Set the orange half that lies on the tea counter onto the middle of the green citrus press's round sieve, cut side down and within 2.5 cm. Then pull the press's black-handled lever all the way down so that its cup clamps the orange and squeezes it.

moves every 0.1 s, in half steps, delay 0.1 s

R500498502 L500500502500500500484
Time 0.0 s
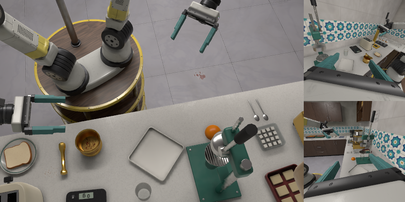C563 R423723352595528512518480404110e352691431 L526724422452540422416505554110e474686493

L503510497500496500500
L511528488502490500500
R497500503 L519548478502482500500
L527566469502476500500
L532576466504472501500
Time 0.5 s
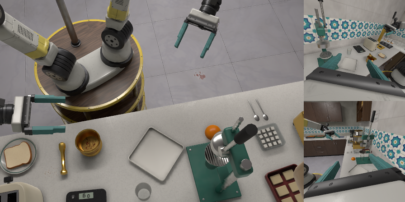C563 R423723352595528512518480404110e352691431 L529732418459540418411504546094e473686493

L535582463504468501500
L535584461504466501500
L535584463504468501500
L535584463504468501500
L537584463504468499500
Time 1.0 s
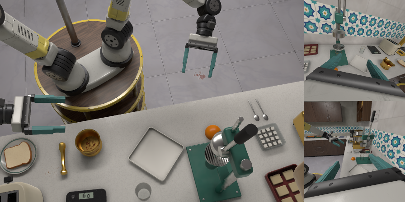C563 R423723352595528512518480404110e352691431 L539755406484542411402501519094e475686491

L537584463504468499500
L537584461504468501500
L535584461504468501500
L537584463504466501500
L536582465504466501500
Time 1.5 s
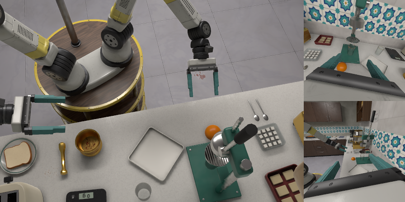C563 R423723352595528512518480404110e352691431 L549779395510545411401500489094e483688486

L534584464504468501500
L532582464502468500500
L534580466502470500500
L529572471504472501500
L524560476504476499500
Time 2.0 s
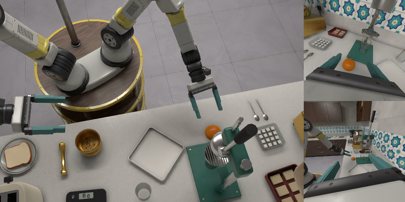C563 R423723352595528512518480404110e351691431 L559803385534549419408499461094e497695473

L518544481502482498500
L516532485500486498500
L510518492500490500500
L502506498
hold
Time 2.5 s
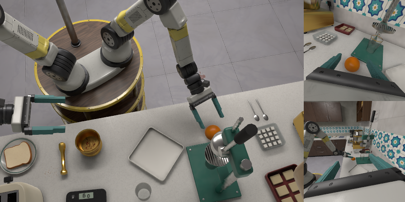C563 R423723352595528512518480404110e351692431 L563813381544550426414500449094e502701461

hold
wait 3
L500496502
hold
hold
L500502502
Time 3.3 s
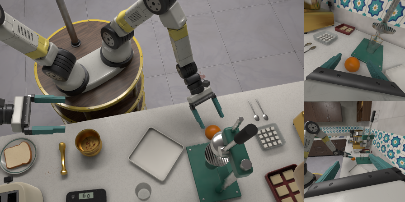C563 R423723352595528512518480404110e351692431 L563812381544550426414500449094e502701461

L503514495
L507526487
L510538482
L513540478
L510538482
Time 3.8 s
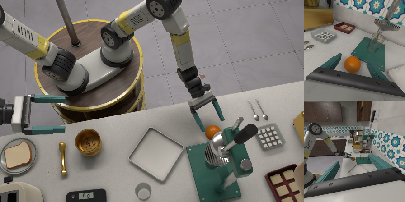C563 R423723352595528512518480404110e351692431 L564818378544550426414500449094e506705456

L509530486
R499498504 L506522489
L504514493
L502506498
hold
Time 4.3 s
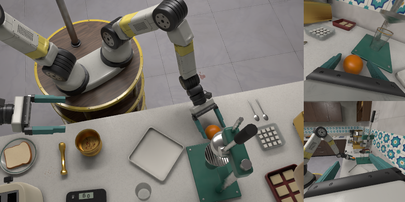C563 R423723352595528512518480404110e351692431 L567826374544550426414500449094e511711449

L500500502
hold
hold
hold
L500498502500500500469
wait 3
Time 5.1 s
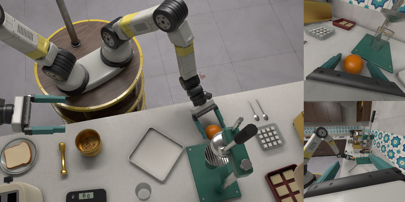C563 R423723352595528512518480404110e351692431 L567826374544550426414500449094e511711449

hold
hold
hold
hold
hold
hold
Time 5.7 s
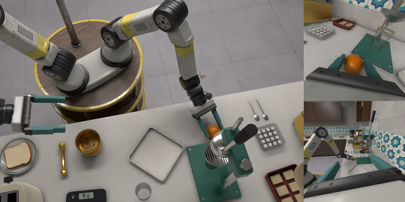C563 R423723352595528512518480404110e351692431 L567826374544550426414500449069e511711449

L500478502
L498456502
L493432503500504500500
L489412502500508500500
L485400501500508500500
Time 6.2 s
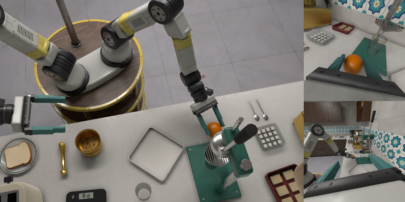C563 R423723352595528512518480404110e351692431 L566815374543550425413500450069e507706454

L482396500498508500500
L473396500498510500500
L465402503500510500500
L449414499500510500500
L436430494500510500500
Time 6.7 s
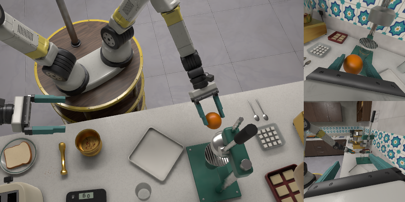C563 R423723352595528512518480404110e351692431 L558788374537550422409500458069e492693471

L448450474500508500500
L471468457500506500500
L491486455500506500500
L501494466
L504496482498502500500
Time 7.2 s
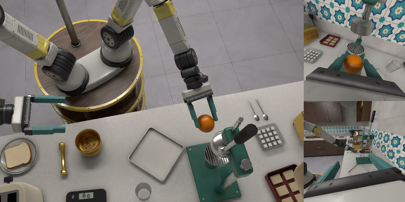C563 R423723352595528512518480404110e352691431 L550778364531551420407500464069e485690475

hold
hold
hold
L505500485
L514502466
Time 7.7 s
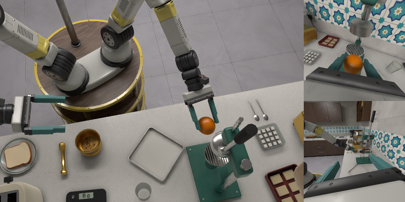C563 R423723352595528512518480404110e351692431 L550778363531550419407500464069e487690474

L519502451
L523500444
L523500440e537526461
L523500442
L521502449
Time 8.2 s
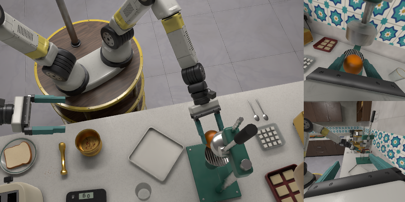C563 R423723352595528512518480404110e351692431 L556779347531550419407500464069e494695465

L518504455
L514508466
L509512475
L506514489
L502514498
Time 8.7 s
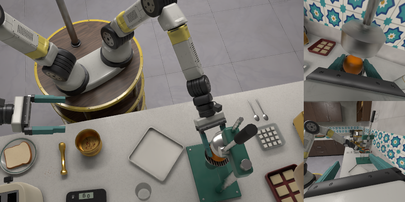C563 R423723352595528512518480404110e351692431 L560782336531550419407500464069e500701456

L500506500
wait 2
L499498504
L499498504500500500528
hold
L500498502
hold
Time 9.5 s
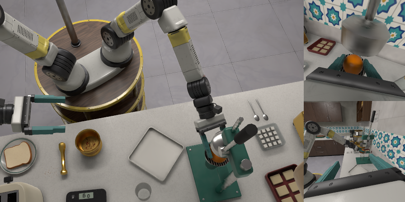C563 R423723352595528512518480404110e351692431 L560784336531550419407500464069e500702455

hold
hold
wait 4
L497500503
hold
hold
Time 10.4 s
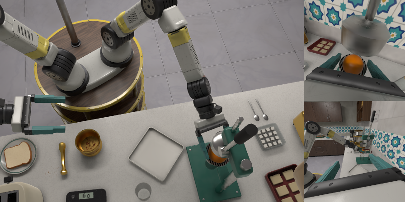C563 R423723352595528512518480404110e351692431 L560784336531550419407500464097e500701454

hold
R519492498500500498465 L491494523
R543482491503502495500 L482490545
R565474485506504493500 L475486566
R580470481506504491500 L470484581502498500500
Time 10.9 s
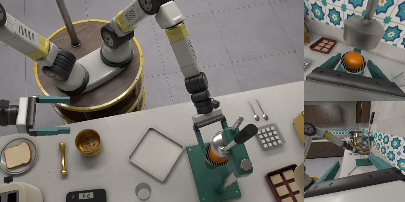C563 R430720350596525512517481403110e354691430 L558783343531550419407500464097e498699458

R591466479506504489500 L471484594505494503500
R591466477506506489500 L479488598511492506500
R585468478506506489500 L500490592511490506500
R576470480506506491500 L523492583511490505500
R571472483504506491500 L536496571511492505500
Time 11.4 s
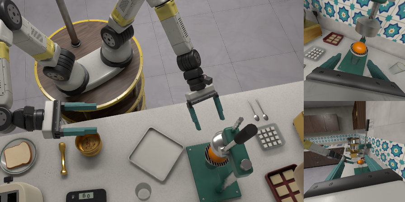C563 R454712343598516509512486402075e370687423 L554779367535556425409500458097e487690475

R569472484504504491500 L544496561509492506500
R567472482506504491500 L550498554509494506500
R576472480506504491500 L552498550509494504500
R585466478506506489500e585504484 L549498549509492504500
R589464474507506487500 L542498542507492504500
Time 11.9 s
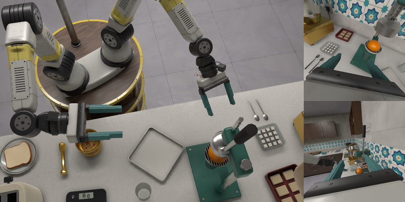C563 R475704337599508506507491401075e390686419 L567778383537564433412500452097e486689480

R591464475507506487500 L530498531
R589464474507506487500 L517498518502498500500
R591464477507506487500 L507498508
R589464474506506489500e572522479
R590464472506506489500e573526477
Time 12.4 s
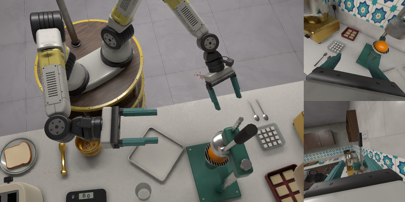C563 R501695330600497502502497400075e410689415 L574778388538567436414500449097e486690479

R591464475507506487500e567530476
R589464474507506487500e563532475
R589464476507506487500e561534472
R591464479509506488500e559538472
R590466481508506490500
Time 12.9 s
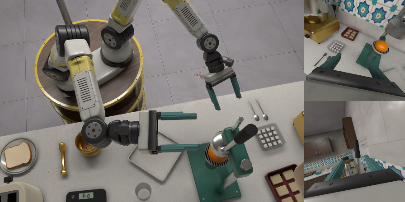C563 R527685322599487497498504400075e428697408 L574778388538567436414500449097e486690479

R590468483506506489500
R585472488506506489500
R575476492506506489500
R563478493
R552482495501502496500
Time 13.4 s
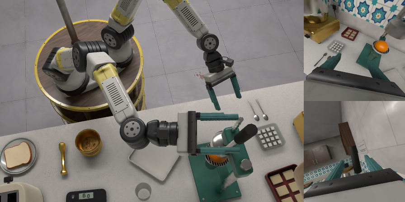C563 R552678318597479492495511401075e441708400 L574778388538567436414500449097e486690479

R540486496
R529490500
R514494501
R502496500
hold
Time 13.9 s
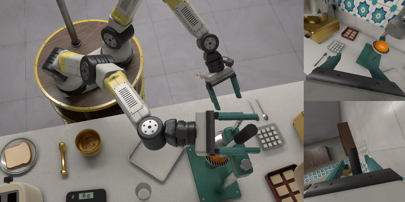C563 R561676317597478492494511401075e447718393 L574778388538567436414500449097e486690479

hold
R495498503
hold
hold
R491496504 L496498499
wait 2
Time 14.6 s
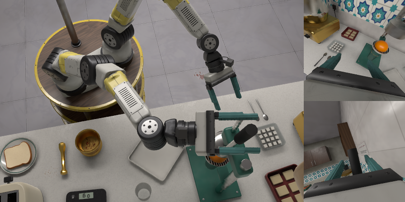C563 R561675318597477492494511401075e447717393 L574778388538567436414500449097e486690479

hold
R496500501500500500460
R496498501500500498460 L496498501
R496498501500500498460
hold
R495498503500500500460
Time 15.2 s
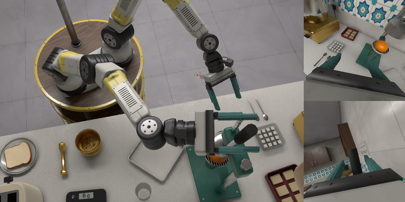C563 R561675318597477492494512401061e447717393 L573778388538567436414500449097e486690479

R495498503500500500461
hold
hold
R495498505500500500500 L498498502
hold
hold
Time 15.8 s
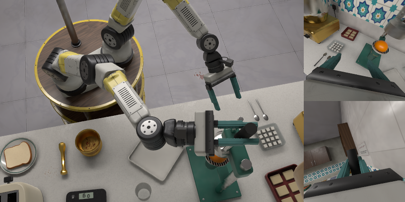C563 R560675317597477492494511401030e447717393 L573778388538567436414500449097e486690479

R492498517494500499500e507494516
R487498532486502497500
R485498548479502495500
R483500558475500494500
R482504566470500496500
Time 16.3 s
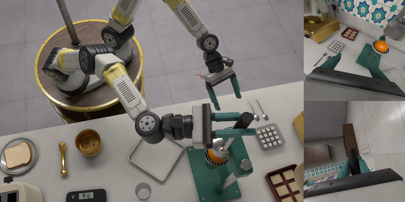C563 R559675325596473495494497400030e446712400 L573778388538567436414500449097e486690479

R481508570468500495500e491470551
R481514570468500495500e494474548
R481518568469500493500e491478541
R482522566469500493500e492482537
R482526566468500495500e495486534
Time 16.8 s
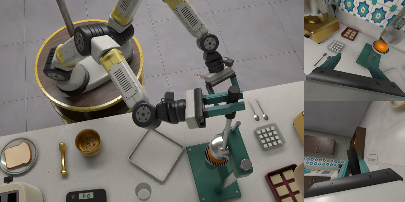C563 R555678343594466504492466406030e443704414 L573778388538567436414500449097e486690479

R482530564468500495500
R482534562468498495500
R483538558468498495500
R484540556468498495500
R484544554468498495500e512504519
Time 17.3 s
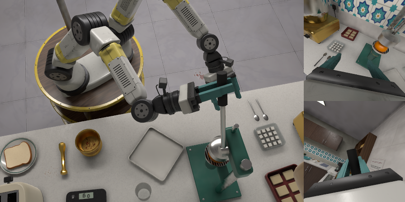C563 R552687360592464515488438422030e441700423 L573778388538567436414500449097e486690479

R485548552468498495500e516508520
R485552550466498495500e517510514
R485558548466498495500e520512511
R486562544464500494500e525516509
R487566542464500494500e529520508
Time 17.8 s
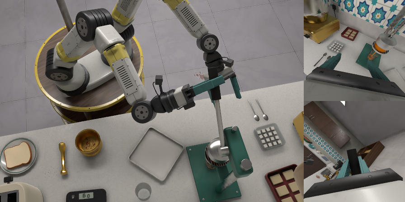C563 R549700372590464526484419444030e444701428 L573778388538567436414500449097e486690479

R488566538466498495500e532522505
R489564532470498496500
R492562527474498498500e520516492
R493558523478498499500e509510486
R494552519482498500500e511510488
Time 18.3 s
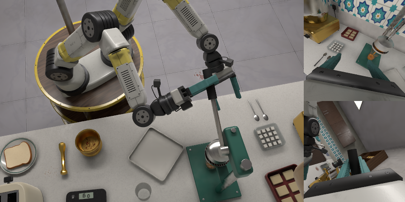C563 R548711378588467534479408466031e448704429 L573778388538567436414500449097e486690479

R494546517485498501500
R495536513
hold
hold
hold
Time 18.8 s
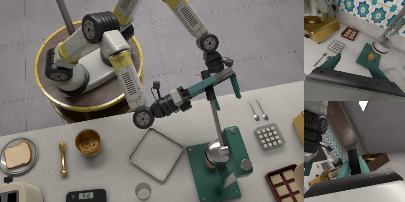C563 R547715380588468536478407471030e449704428 L573778388538567436414500449097e486690479

hold
R497508503503500503500
R498490500511500505500
R501466488521500507500
R501444478529500508500e479486493
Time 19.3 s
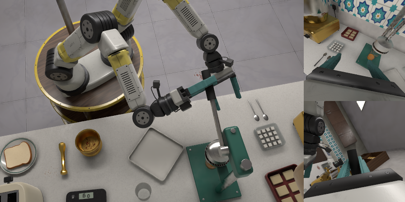C563 R548713379588467534480409465030e447703428 L573778388538567436414500449097e486690479

R502438472533500507500e481488494
R503438466535500508500e480488489
R504440462535500508500e483492486
R505442458535500508500e487494485
R506446452536500506500e492498482
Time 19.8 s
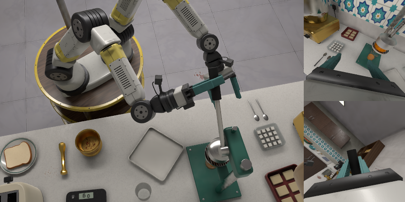C563 R549696370590465524487423437030e441699426 L573778388538567436414500449097e486690479

R507448448536500506500e496502481
R508454446536502506500e501504478
R508458442536502506500e503508476
R509462439537502508500e508512471
R510466437537500508500e511516468
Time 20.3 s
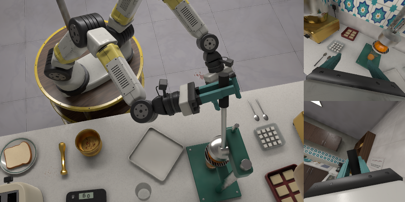C563 R552683354593465512491448415030e439699420 L573778388538567436414500449097e486690479

R508472434536502506500e514518464
R509476432536502506500e515522460
R509482430538502506500e518526457
R509486428538502506500
R509492428536502506500
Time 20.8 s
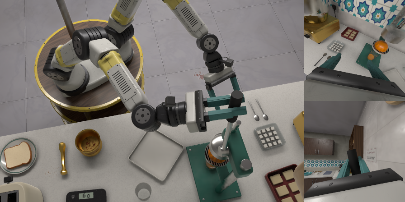C563 R556676336595470500494479402030e442704411 L573778388538567436414500449097e486690479

R509496432534502505500
R506502442530502504500
R504504452526502504500
R504506464520500502500
R501506476514500501500
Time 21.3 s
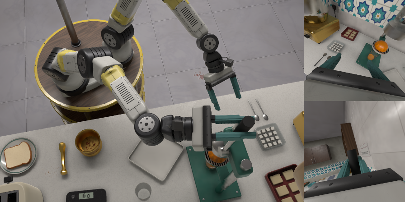C563 R559675320597476493494506400030e445713397 L573778388538567436414500449097e486690479

R499504487508500500500
hold
hold
hold
R496498501500500500500
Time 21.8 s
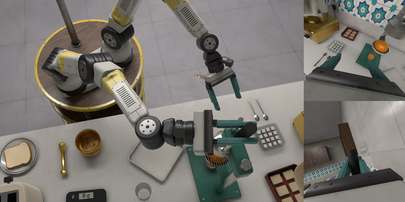C563 R560675318597477492494510401030e446716393 L573778388538567436414500449097e486690479

hold
R495498503
hold
R495498503
hold
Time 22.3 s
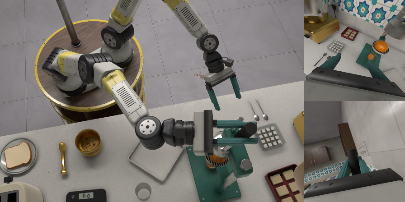C563 R560675317597477492494510401030e446716393 L573778388538567436414500449097e486690479

hold
hold
hold
R495498503500500500540
R495498503500500500540
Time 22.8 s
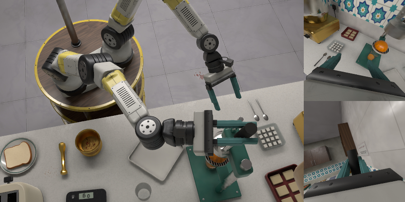C563 R560675317597477492494510401030e446716393 L573778388538567436414500449097e486690479

R495498503500500500540
R495498503500500500540
R495498503500500500540
R496500501500500500523
hold
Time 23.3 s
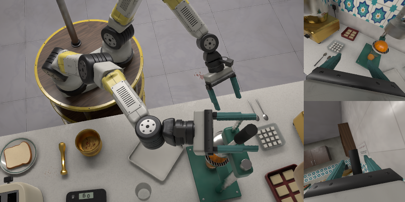C563 R560675318597477492494510401070e446716393 L573778388538567436414500449097e486690479

hold
hold
hold
R485500503
R467506503502500498500
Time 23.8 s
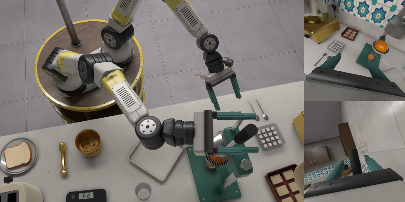C563 R560675317597477492494510401075e446716393 L573778388538567436414500449097e486690479

R447510507
R432516510
R425516508
R429516507
R439514505500500502500e473476519
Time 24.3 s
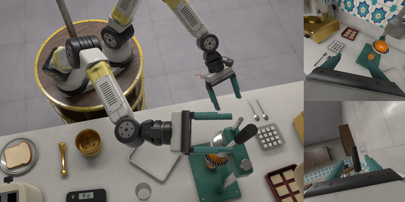C563 R544679319597476491494511401075e437704402 L573778388538567436414500449097e486690479

R454510506
R468504505
hold
hold
hold
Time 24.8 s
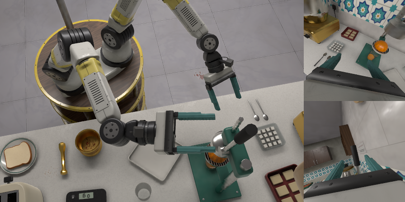C563 R535681320597477491493511401075e431699406 L573778388538567436414500449097e486690479

hold
R496498501
hold
R496498499
hold
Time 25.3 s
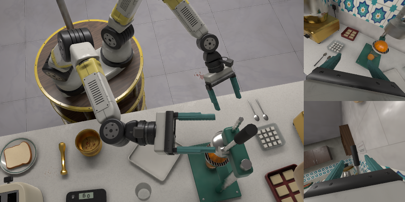C563 R535681320597477491494511401075e431699405 L573778388538567436414500449097e486690479

hold
hold
hold
hold
hold
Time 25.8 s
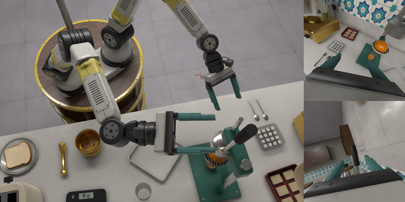C563 R535681319597477491494511401075e431700405 L573778388538567436414500449097e486690479

hold
hold
hold
hold
hold
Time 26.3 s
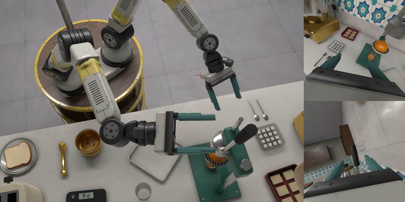C563 R535681319597477491494511401075e431700405 L573778388538567436414500449097e486690479

hold
hold
hold
hold
hold
